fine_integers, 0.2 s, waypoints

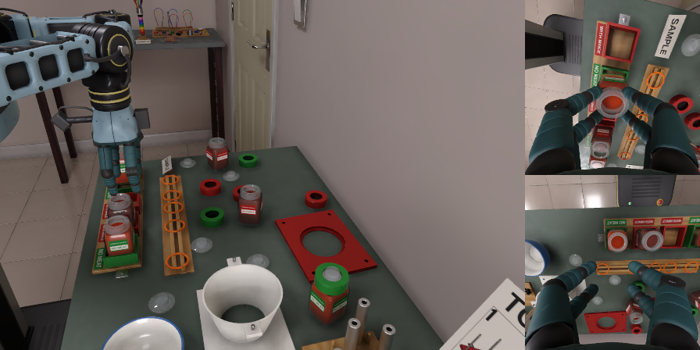R 372 -270 190, 0 0 -100, 2 100 0, 41, tips 19 -29 131, 19 29 131, -19 29 131, -19 -29 131. L 339 -16 123, 0 0 -100, 98 18 0, 24, tips 18 20 130, 19 -21 130, -19 -20 130, -19 20 130. Base. Camera 452 -888 538, 23 83 -51, 97 -25 2
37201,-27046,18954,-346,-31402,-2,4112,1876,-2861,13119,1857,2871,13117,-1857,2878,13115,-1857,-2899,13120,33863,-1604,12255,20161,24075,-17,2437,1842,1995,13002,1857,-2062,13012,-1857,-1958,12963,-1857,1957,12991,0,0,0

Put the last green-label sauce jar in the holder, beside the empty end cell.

37201,-27052,18957,-345,-31404,8,4107,1875,-2857,13122,1857,2896,13074,-1857,2905,13072,-1857,-2891,13126,33921,-1499,11855,20704,23639,80,918,1721,770,12588,2157,36,12113,-1557,-59,12165,-1557,62,12193,-3,-5,2
